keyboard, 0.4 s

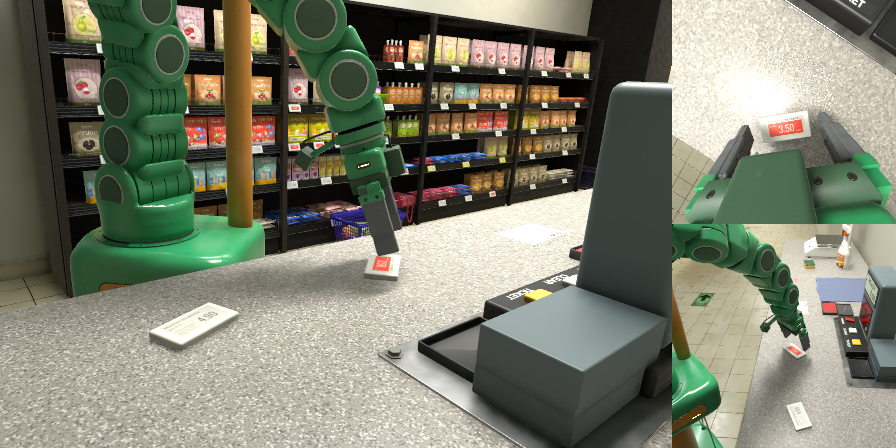R 82 211 685, 33 94 -5, -16 0 -99, 94. Camera 266, 1 28 96, 100 -4 0

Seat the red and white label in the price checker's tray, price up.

> d8 f22
